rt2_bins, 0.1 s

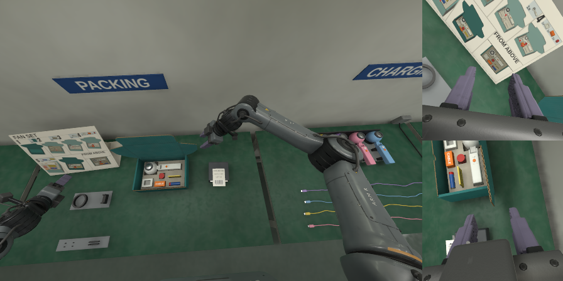R 522 16 274, 0 56 -83, 100 0 0, 50. L 364 644 257, 70 26 -67, 61 -71 35, 50. Base. Camera 221 -4 898, 43 -3 -90, -6 -100 0

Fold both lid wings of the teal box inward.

0 128 128 128 128 128 128 118 143 115 130 111 140 141 118 128 128 128
